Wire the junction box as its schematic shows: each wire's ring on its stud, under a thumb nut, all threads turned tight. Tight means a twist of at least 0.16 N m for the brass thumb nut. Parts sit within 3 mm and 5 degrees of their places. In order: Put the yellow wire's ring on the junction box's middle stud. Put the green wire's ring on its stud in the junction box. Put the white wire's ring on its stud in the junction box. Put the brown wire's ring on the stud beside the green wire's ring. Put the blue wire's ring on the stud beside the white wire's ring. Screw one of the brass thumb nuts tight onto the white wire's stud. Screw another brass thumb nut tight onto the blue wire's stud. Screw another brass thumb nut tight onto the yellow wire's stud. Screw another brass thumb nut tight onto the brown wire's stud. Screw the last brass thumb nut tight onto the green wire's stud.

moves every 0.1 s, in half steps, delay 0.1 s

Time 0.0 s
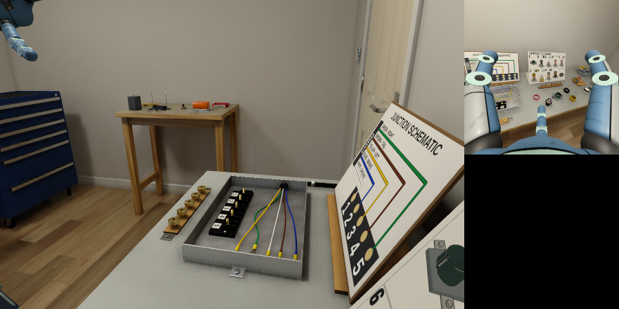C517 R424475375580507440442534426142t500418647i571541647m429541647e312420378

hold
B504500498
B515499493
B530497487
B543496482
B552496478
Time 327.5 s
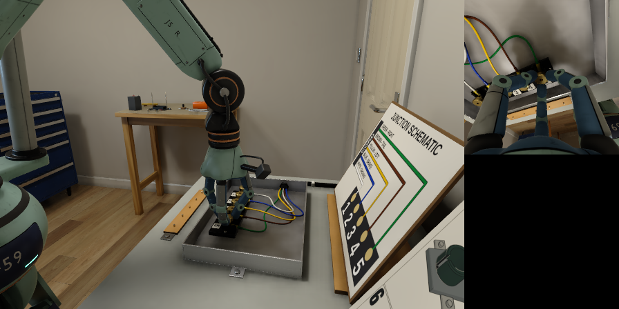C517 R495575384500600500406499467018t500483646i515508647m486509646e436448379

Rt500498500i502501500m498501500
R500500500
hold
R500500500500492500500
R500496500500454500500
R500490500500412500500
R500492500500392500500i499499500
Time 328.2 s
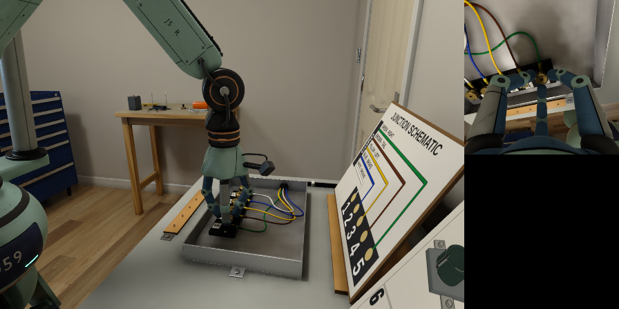C517 R495574384500600500416500446022t500481646i517510647m484510646e436448379

R500498500500390500500i501500500
R500500500500390500500m499500500
R500500500500388500500i501501500
R498500499500388500500
R498502499500388500500m499500501
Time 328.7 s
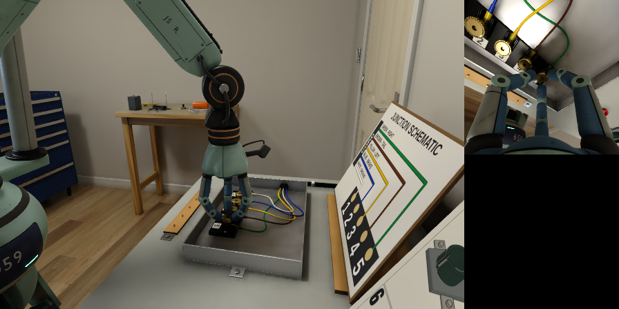C517 R495573384500600500503500400023t500481646i517510647m484510646e435447379

R500500500500388500500
R500500500500388500500
R500500500498388499500t500499500
R500500500498390499500
R500500500500388500500
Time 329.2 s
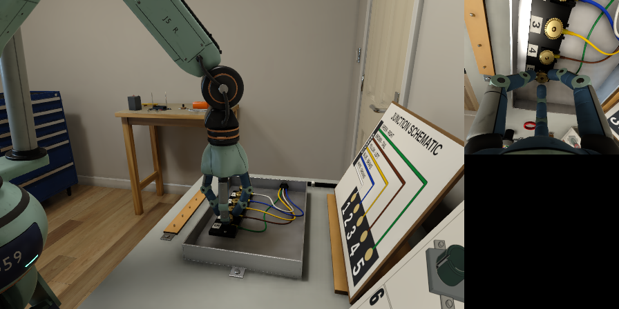C517 R495573384500600500588500452024t500480646i517510647m483510647e435447379

R500500500500388500500
R500500500500390500500
R500500500498388499500
R500500500498388499500
R500500500499390502500
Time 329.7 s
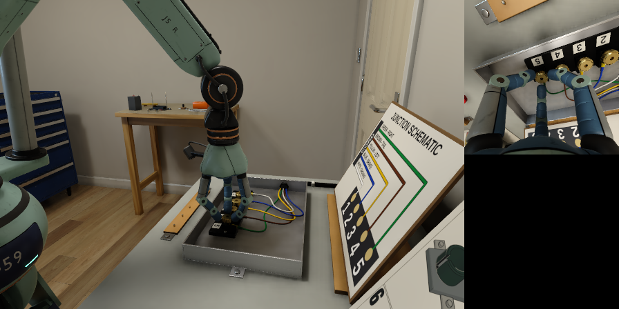C517 R495573384500600500586500551024t500480646i517510647m483510647e435447379

R502500501499388502500
R500500500500388500500
R500500500500390500500
R500500500498390499500
R500500500498388499500
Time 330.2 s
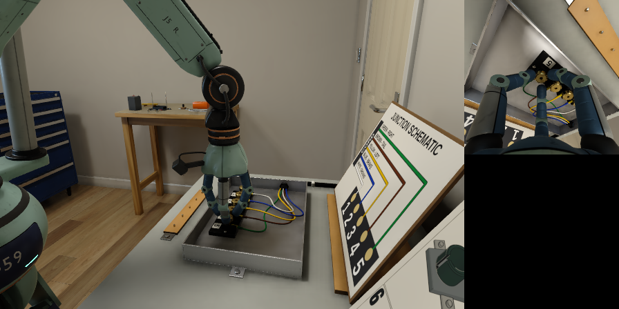C517 R495573384500600500500500600024t500480646i517510647m483510647e436447379

R500500500500388500500
R500500500500390500500
R500502500500390500500
R500506500500388500500
R500510500498396499500
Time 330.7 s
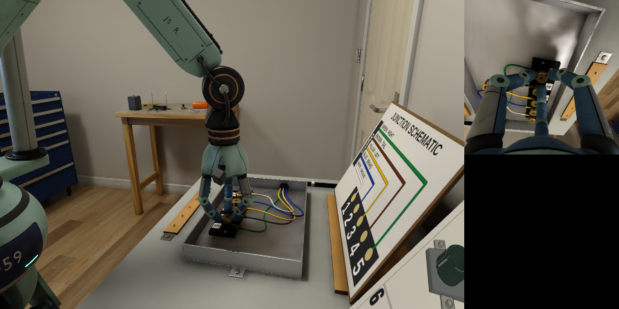C517 R495574384500600500414500550024t500480646i517510647m483510647e436447379

R500506500498434499500
R500502500500478500500
R500500500
hold
Rt500504501i495497500m505497500
hold
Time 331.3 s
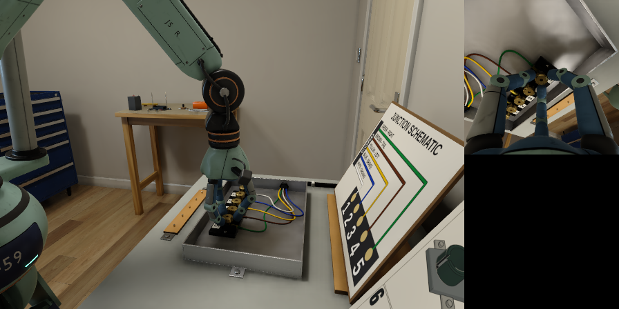C517 R495575384500600500401500513024t500480646i517510647m483510647e436448379

Rt500505500i495497500m505497500
Rt500503499i497498499m503499499
Rt500506497i493496496m507496496
Rt500510495i488493493m512493493
R500500500500506500500t500511495i486492492m514492492
R500500500500546500500t500511495
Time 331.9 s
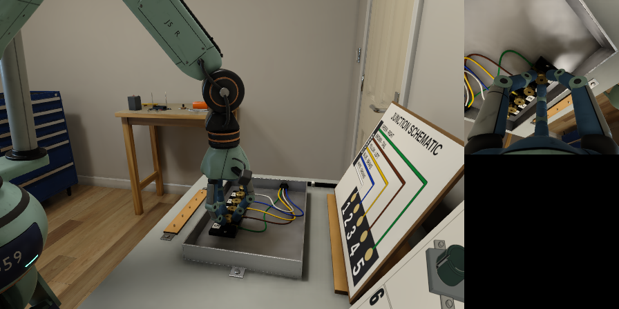C517 R495575384500600500401500514017t500483647i515508647m486508647e436448379

R500500500500588500500
R500500500500606500500i486494493m512492493
R500500500500610500500
R500500500500612500500
R500500500501612498500
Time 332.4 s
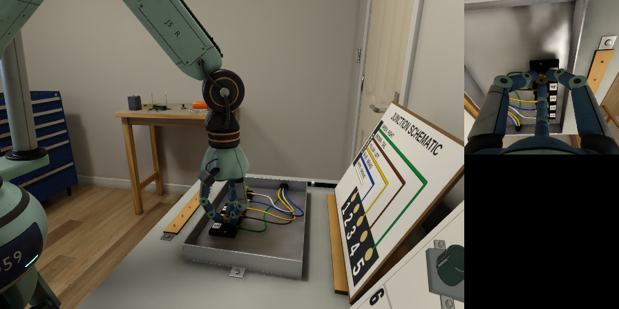C517 R495575384500600500444500583017t500483647i515507647m487509647e436448379

R500500500502612501500t500509496i488496494m510492494
R500498500502614501500t500510495i486495493m511491493
R500500500500612500500m512491493
R499500502500610500500
R499498502500610500500
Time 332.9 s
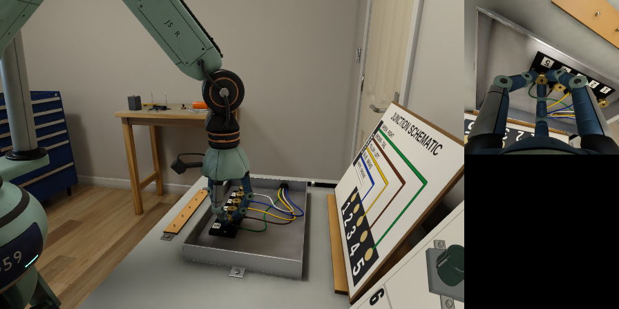C517 R495575384500600500543500590017t500483647i514508647m486508647e436448379

R500500500500612500500
R500500500502612501500
R500498500503610499500
R500500500500610500500t500508497i489496495m511493494
R499500502500612500500t500507497i490498496m509493495
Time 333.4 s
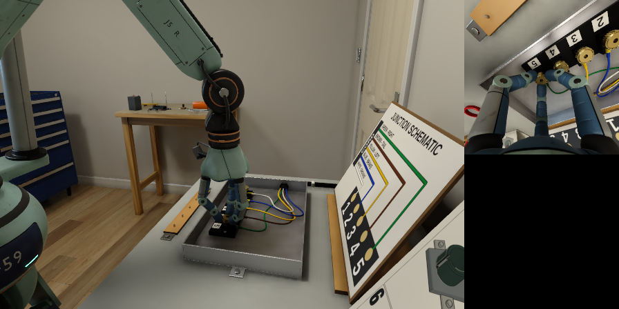C517 R495575384500600500600500508017t500483646i515507646m486508647e436448379

R499500502500612500500
R500500500500610500500t500508497i489496495m511492494
R500500500502612501500t500509496i488494494m513492493
R498500499502612501500t500510496i487494493m514491492
R498500499500612500500
